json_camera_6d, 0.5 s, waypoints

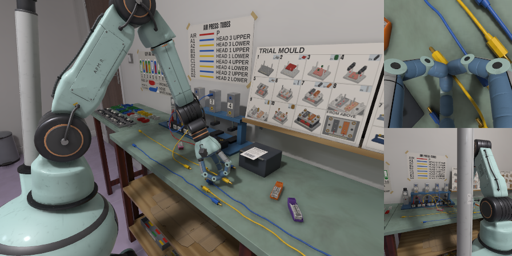R 102 170 727, 44 90 -2, -66 34 67, 1, tips 0 -8 130, 8 2 133, -9 2 133. Base. Camera 438, -2 -94 -34
{"arm": {"position": [0.102, 0.170, 0.727], "rotation": [-0.603, 0.285, -0.745, -0.662, 0.342, 0.667], "gripper": 0.001, "thumb": [0.000, -0.008, 0.130], "index": [0.008, 0.002, 0.133], "middle": [-0.009, 0.002, 0.133]}, "base": [0.000, 0.000, 0.000]}

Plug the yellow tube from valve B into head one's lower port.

{"arm": {"position": [0.100, 0.144, 0.719], "rotation": [-0.575, 0.282, -0.768, -0.674, 0.367, 0.640], "gripper": 0.000, "thumb": [0.000, -0.003, 0.127], "index": [-0.007, -0.004, 0.122], "middle": [0.005, -0.003, 0.122]}, "base": [0.000, 0.000, 0.000]}
